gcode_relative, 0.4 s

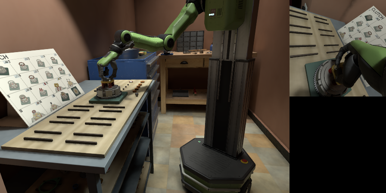R 719 -204 931, 0 0 -100, 99 -12 0, 0, tips 11 34 108, 23 54 109, 7 44 70, -10 42 62. Base. Camera 1144 554 1121, -62 -72 -31, -75 66 -5

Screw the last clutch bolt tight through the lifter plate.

M100 (thumb) 3.1 1.1 -0.7
M100 (index) -0.5 1.8 0.5
